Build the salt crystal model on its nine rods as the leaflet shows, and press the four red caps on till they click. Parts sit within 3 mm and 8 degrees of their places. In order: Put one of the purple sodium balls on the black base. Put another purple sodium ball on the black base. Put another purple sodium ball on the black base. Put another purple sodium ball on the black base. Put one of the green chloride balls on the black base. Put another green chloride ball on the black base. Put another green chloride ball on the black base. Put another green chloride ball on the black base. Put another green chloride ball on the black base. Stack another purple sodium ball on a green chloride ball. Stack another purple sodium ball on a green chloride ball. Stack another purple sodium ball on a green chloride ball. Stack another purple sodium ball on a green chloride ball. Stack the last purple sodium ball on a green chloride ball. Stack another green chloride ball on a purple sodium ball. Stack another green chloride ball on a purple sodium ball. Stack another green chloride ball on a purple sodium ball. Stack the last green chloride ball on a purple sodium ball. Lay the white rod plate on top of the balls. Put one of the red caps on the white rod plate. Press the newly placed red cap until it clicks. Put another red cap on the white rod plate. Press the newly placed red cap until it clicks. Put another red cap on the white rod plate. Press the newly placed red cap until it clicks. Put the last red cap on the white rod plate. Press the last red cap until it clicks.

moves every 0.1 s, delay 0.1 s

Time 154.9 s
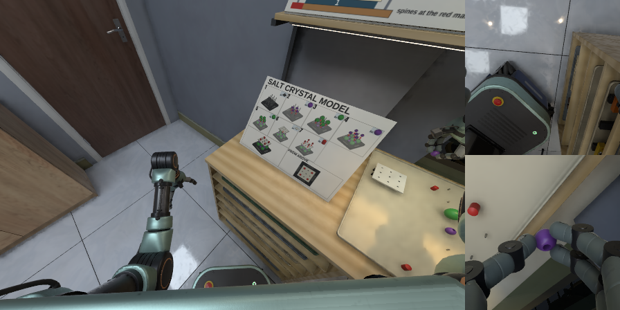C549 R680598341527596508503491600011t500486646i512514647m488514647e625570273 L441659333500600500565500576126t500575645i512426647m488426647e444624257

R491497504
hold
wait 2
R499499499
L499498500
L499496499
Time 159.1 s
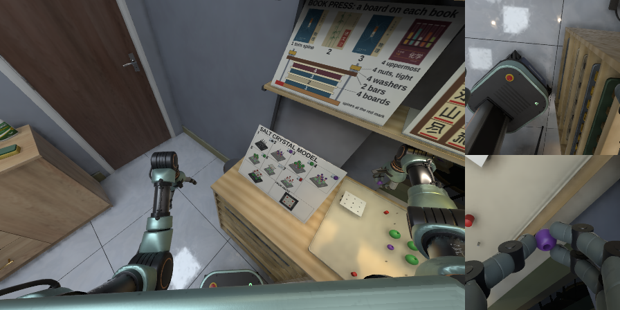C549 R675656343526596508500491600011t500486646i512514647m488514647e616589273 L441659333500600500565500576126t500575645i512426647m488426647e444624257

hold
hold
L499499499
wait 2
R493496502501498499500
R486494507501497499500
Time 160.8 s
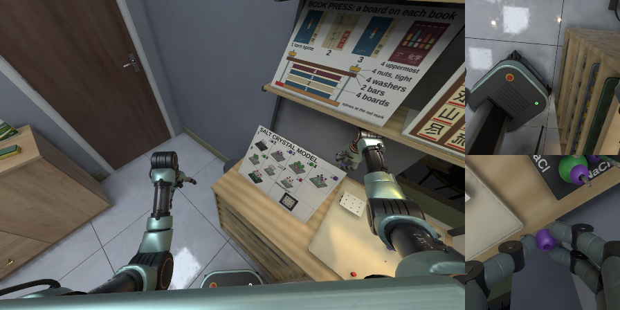C549 R638651369522596516469491595011t500486646i512514647m488514647e600597283 L441659332500600500565500576126t500575645i512426647m488426647e444624257

R461499530501494500500
R467500526
R477503517500499500500
R485506510
R494504503
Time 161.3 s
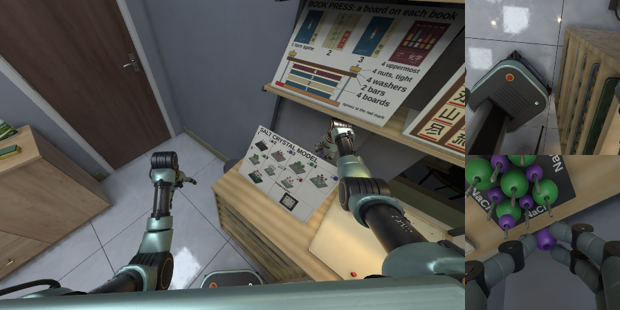C549 R619652385520596519460491591011t500486646i512514647m488514647e586592296 L441659332500600500565500576126t500575645i512426647m488426647e445624256

hold
hold
hold
R499503499t500504498i500496498m500497499
R499507499
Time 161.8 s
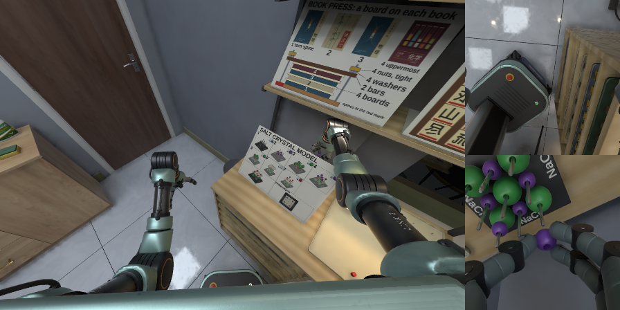C549 R618653386520596519460491591011t500486646i512514647m488514647e585591298 L441658332500600500565500576126t500575645i512426647m488426647e444624256

R499507498
R499505498
R499507498
R499509498
R499509498
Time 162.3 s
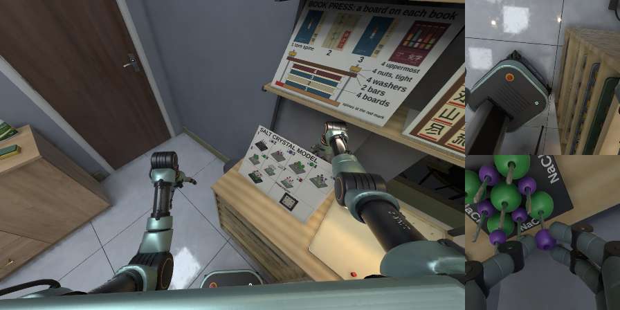C549 R617658386520596519460491591011t500486645i512514646m488514647e584590299 L441659332500600500565500576126t500575645i512426647m488426647e444624256

R499508498
R499504498
Rt500503499i500498499
Rt500501500i500499500m500499500
Rt500499500i500501500m500501500
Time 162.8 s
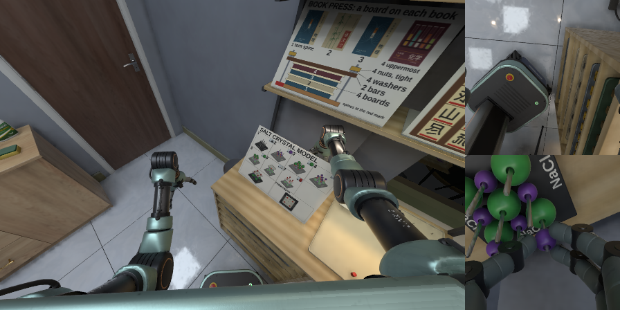C549 R617662386520596519460491591011t500486645i512514646m488514647e583589300 L441659332500600500565500576126t500575645i512426647m488426647e444624256

Rt500498500i500502500m500502500
Rt500497500i500503500m500504500
Rt500496500i500504500m500504500
Ri500502500
Ri500501500
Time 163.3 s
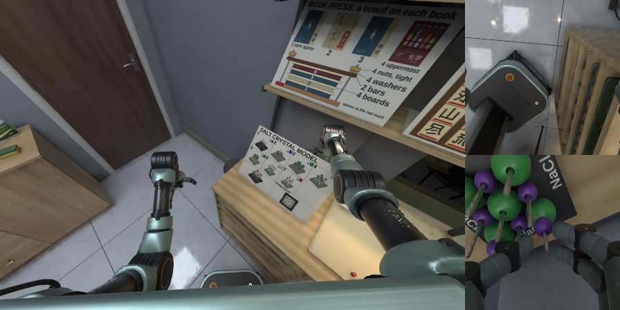C549 R617662386520596519460491591018t500483646i512517646m488518647e583589300 L441659332500600500565500576126t500575645i512426647m488426647e444624256

R500497498i500501500
R500490498
R500482497
R505479489m500500499
R511481478500499500500
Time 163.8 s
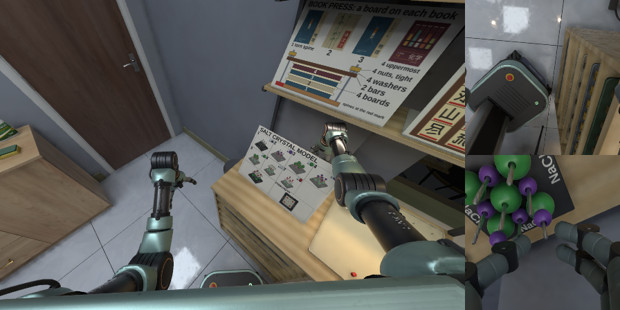C549 R618657385520596519460490591021t500481646i512519646m488519647e584590298 L441659332500600500565500576126t500575645i512426647m488426647e444624256

R519488464500497500500t500499500
R524495455500496500500t500498500i500501500m500501500
R526499452499494501500
R526500450499491501500i500501500m500501500
R524501450499490501500i500501500
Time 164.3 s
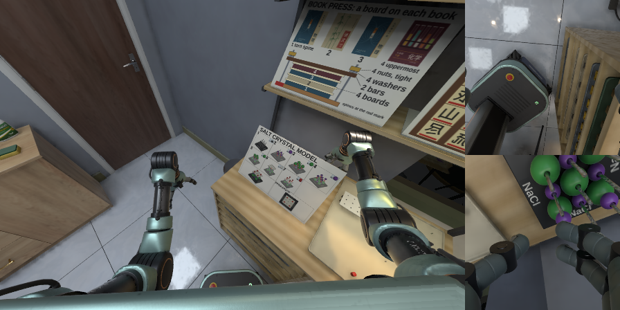C549 R629653365519596520453491588023t500479646i512519646m488519646e599602278 L441658332500600500565500576126t500575645i512426647m488426647e444624256

R522502448499489501500t500499500i500501500m500501500
R519502449499489501500
R516502448499490501500t500499500i500501500m500501500
R511502453499491501500m500501500
R507502460499492501500
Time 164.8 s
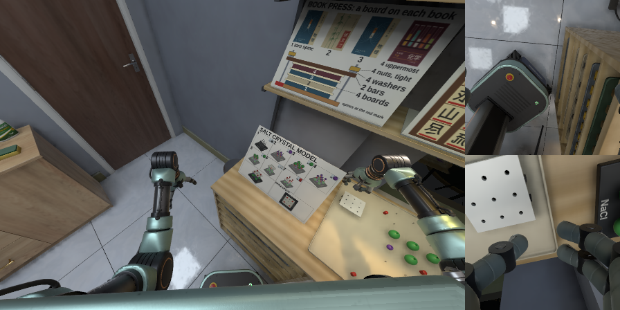C549 R640655337514597522437492577026t500478646i512521646m488521646e622594248 L441658333500600500565500576126t500575645i512426647m488426647e444624257

R504501470499494501500
R502500481500497501500
R501499491
hold
R500498498
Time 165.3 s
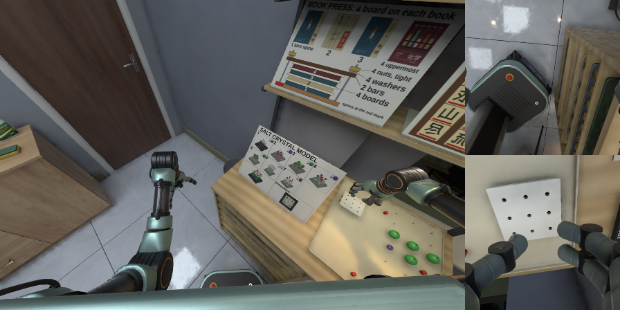C549 R641656326511597522431491572026t500478646i512521646m488521646e634572238 L441659333500600500565500576126t500575645i512426647m488426647e444624257

hold
hold
hold
hold
R499499499
L499497499
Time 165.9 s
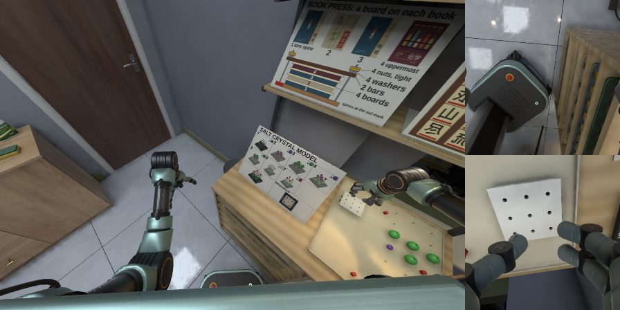C549 R642656326511597522431491572026t500478646i512521646m488521646e634571238 L441659333500600500565500576126t500575645i512426647m488426647e444624257

Re496508499 L499494499e500494501
Re493509498 L499491499e500490500
Re492509498 L499490499e500488500
R499500498e492509499 L499488499e500488501
R500499499e490508499 L499485499e500486501
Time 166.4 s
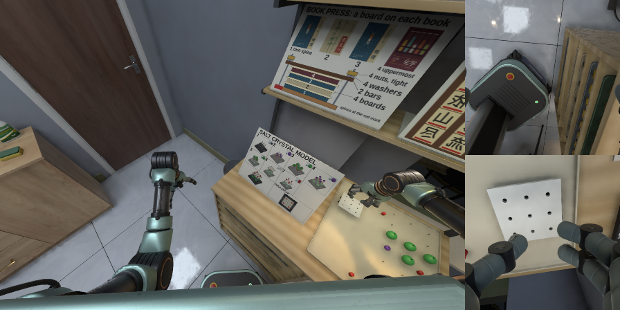C549 R641660326511597522431491572026t500478646i512521646m488521646e632578237 L441659333500600500565500576126t500575645i512426647m488426647e444624257

Re489506500 L499483499e500483501
Re488505500 L500482499e500482500
Re487504501 L499481499e500481501
Re487502502 L499479499e500479501
Re486500503 L499478499e500479501
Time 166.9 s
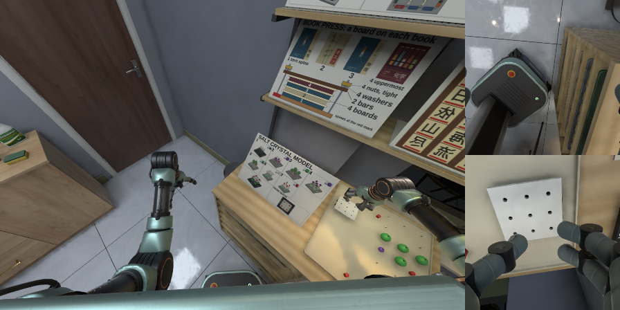C549 R642670326511597522431491572026t500478646i512521646m488521646e627590237 L441658333500600500565500576126t500575645i512426647m488426647e444625257

Re486499503 L499478499e500479501
Re487497504 L499478499e500479501
Re487496505 L499478499e500479501
Re487495505 L499478499e500479501
Re487494506 L499479499e500479501
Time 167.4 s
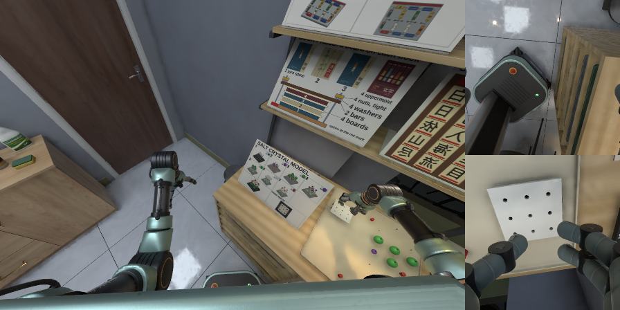C549 R642681326511597522431491572026t500478646i512521646m488521646e620599239 L441658333500600500565500576126t500575645i512426647m488426647e444625257

Re487493507 L499480499e500479500
Re488492507 L499481499e500479500
R500498499e489492507 L499483499e500482500
Re491493507 L499485499e500485501
R499498499e492494506 L499487498e500487501
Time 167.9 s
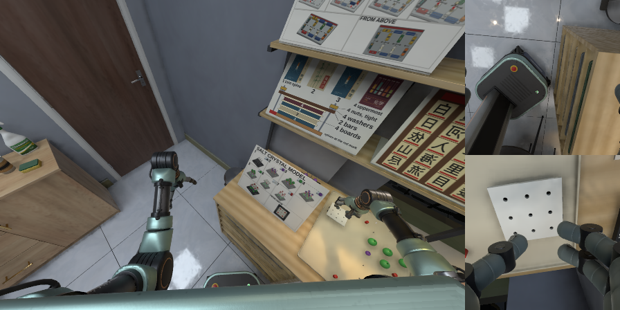C549 R642692326511597522431491572026t500478646i512521646m488521646e614606242 L441659333500600500565500576126t500575645i512426647m488426647e444624257

Re494495505 L499488499e500489501
L499490499e500491501
L499494499e500494501
L499496498
hold
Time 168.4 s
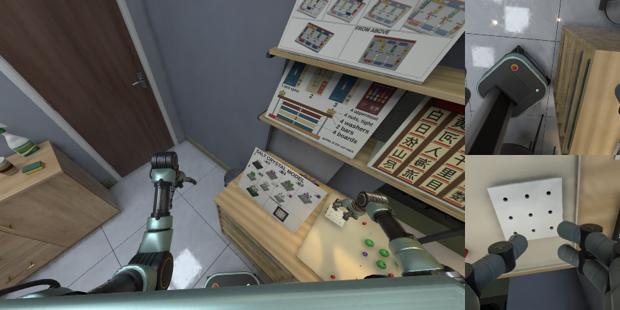C549 R642697326511597522431491572026t500478646i512521646m488521646e611608244 L441659333500600500565500576126t500575645i512426647m488426647e444624257

L500499499
hold
L499499499
hold
R499498495500499500500t500499500i500501500m500501500
R500499489499497500500
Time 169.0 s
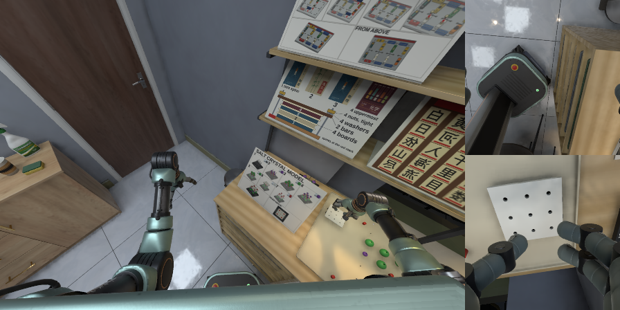C549 R642696326511597522431491572026t500478646i512521646m488521646e611607244 L441659333500600500565500576126t500575645i512426647m488426647e444624257

R501500480499495500500
R502501469499494500500
R502503459499493500500t500499500i500501500m500501500
R502504451500491500500
R502504446500490501500t500499500i500501500m500501500 L499499499
